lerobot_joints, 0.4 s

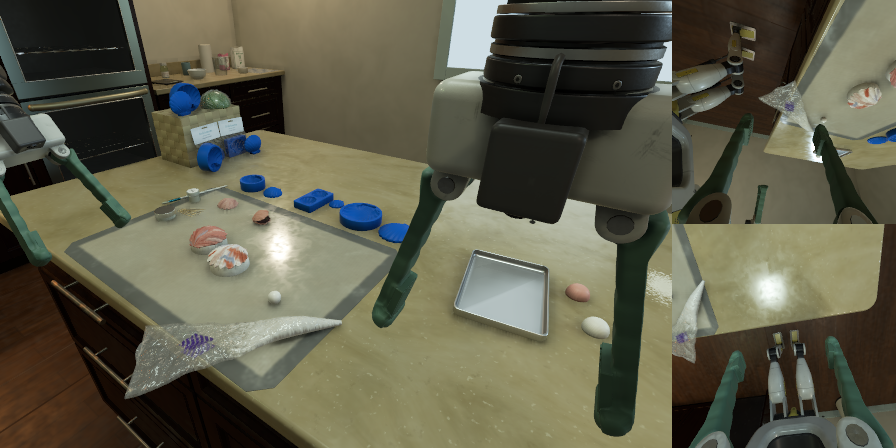R joints 151 9 -96 111 -77 31 -166, 432 -36 1155, 0 0 -100, 0 -100 0, 124. L joints 50 104 -23 115 -64 42 38, 392 471 1089, 8 -57 -82, 99 14 0, 94. Torso joints 458. Camera 238 -50 1340, 72 49 -49, 56 -83 0
{"right_j1.pos": 151.1, "right_j2.pos": 9.0, "right_j3.pos": -95.8, "right_j4.pos": 110.8, "right_j5.pos": -77.0, "right_j6.pos": 31.0, "right_j7.pos": -166.3, "right_grip.pos": 100, "left_j1.pos": 50.1, "left_j2.pos": 104.1, "left_j3.pos": -23.3, "left_j4.pos": 114.9, "left_j5.pos": -63.5, "left_j6.pos": 41.9, "left_j7.pos": 37.6, "left_grip.pos": 76, "t1.pos": 458.0}

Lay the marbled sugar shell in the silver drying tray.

{"right_j1.pos": 151.1, "right_j2.pos": 9.1, "right_j3.pos": -95.8, "right_j4.pos": 111.0, "right_j5.pos": -77.0, "right_j6.pos": 31.0, "right_j7.pos": -166.2, "right_grip.pos": 100, "left_j1.pos": 33.8, "left_j2.pos": 96.0, "left_j3.pos": -5.6, "left_j4.pos": 109.5, "left_j5.pos": -70.4, "left_j6.pos": 36.3, "left_j7.pos": 33.9, "left_grip.pos": 76, "t1.pos": 458.1}
